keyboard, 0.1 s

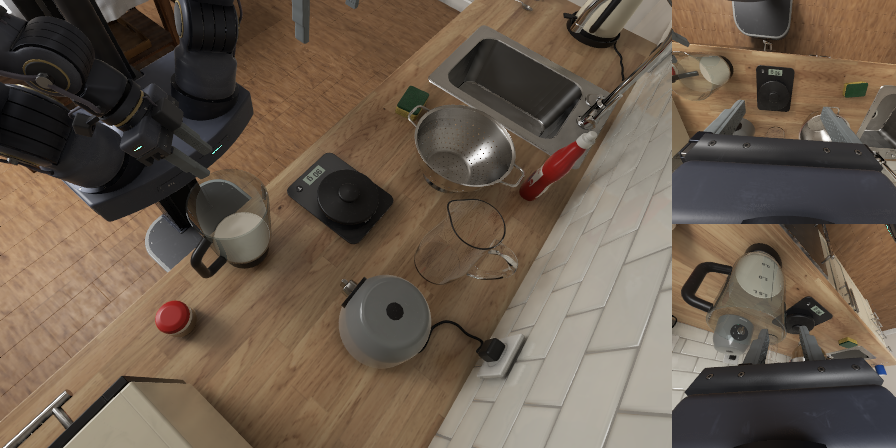R -189 495 353, 55 84 -2, -10 9 99, 44. L 17 332 517, 0 100 0, 63 0 77, 110. Camera 732, 8 90 43, 100 -8 0

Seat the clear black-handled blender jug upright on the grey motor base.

R> d6 f8 s1 L> a1
